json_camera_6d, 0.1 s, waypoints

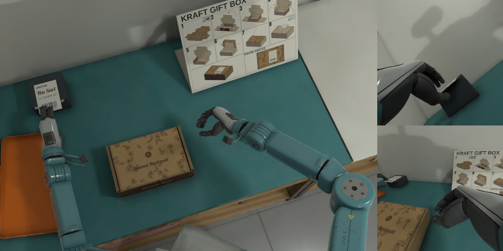R 42 11 1292, -66 40 64, -18 -91 38, 12, tips 15 33 124, 21 60 125, 4 61 125. L -453 -33 1371, -25 -50 83, 17 82 55, 27, tips 15 -25 125, 21 -68 125, 4 -68 125. Base. Camera 1338, 0 -38 -93
{"right": {"position": [0.042, 0.011, 1.292], "rotation": [-0.733, -0.134, -0.667, -0.181, -0.907, 0.380], "gripper": 0.012, "thumb": [0.015, 0.033, 0.124], "index": [0.021, 0.060, 0.125], "middle": [0.004, 0.061, 0.125]}, "left": {"position": [-0.453, -0.033, 1.371], "rotation": [0.953, -0.280, 0.114, 0.174, 0.817, 0.549], "gripper": 0.027, "thumb": [0.015, -0.025, 0.125], "index": [0.021, -0.068, 0.125], "middle": [0.004, -0.068, 0.125]}, "base": [0.000, 0.000, 0.000]}

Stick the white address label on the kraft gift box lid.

{"right": {"position": [0.042, 0.010, 1.292], "rotation": [-0.733, -0.133, -0.667, -0.181, -0.907, 0.380], "gripper": 0.012, "thumb": [0.015, 0.033, 0.124], "index": [0.021, 0.060, 0.125], "middle": [0.004, 0.060, 0.126]}, "left": {"position": [-0.461, -0.055, 1.380], "rotation": [0.953, -0.281, 0.112, 0.176, 0.818, 0.547], "gripper": 0.027, "thumb": [0.015, -0.026, 0.125], "index": [0.021, -0.067, 0.126], "middle": [0.004, -0.067, 0.124]}, "base": [0.000, 0.000, 0.000]}
